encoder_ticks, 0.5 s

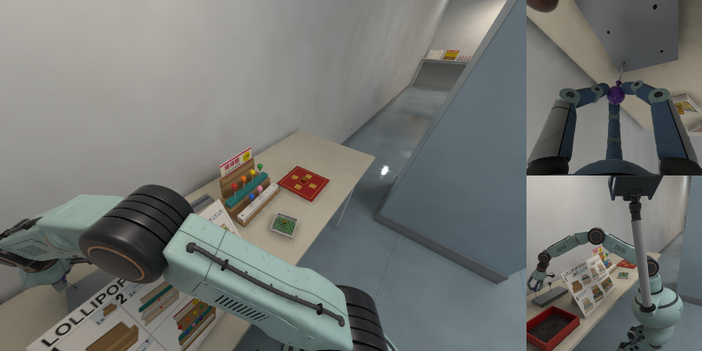R joints -31 44 64 -7 37 -86, 620 385 110, 39 24 -89, -51 86 1, 20, tips 0 -17 146, 17 10 146, -15 9 146. Torso joints 232. Base. Camera 32 147 670, 52 -58 -63, -75 -67 0
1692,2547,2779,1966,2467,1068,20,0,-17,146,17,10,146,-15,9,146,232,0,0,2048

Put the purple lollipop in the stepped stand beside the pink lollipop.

1724,2411,2883,1964,2493,1086,5,0,-10,143,7,4,141,-6,3,141,232,0,0,2048
